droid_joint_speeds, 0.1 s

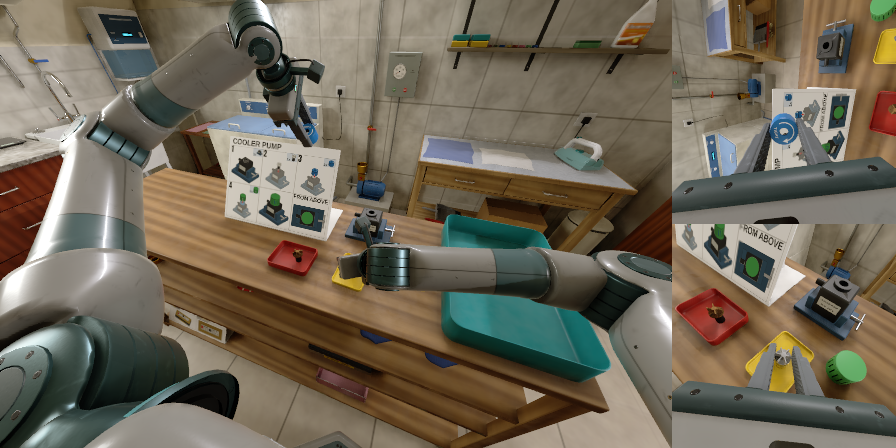R joints 82 3 -95 117 -142 77 78, 523 210 901, 52 46 -72, 67 -74 0, 28. L joints 106 64 -71 113 75 -97 155, 633 415 1188, 62 12 -78, -72 -31 -62, 45. Torso joints 647. Camera 130 45 1383, 67 38 -63, 49 -87 0

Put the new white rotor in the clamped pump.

[0.22, 0.01, 0.22, 0.07, 0.31, 0.10, -0.06, 0.88, 0.00, 0.00, 0.00, 0.00, 0.00, 0.00, 0.00, 0.77, 0.001]
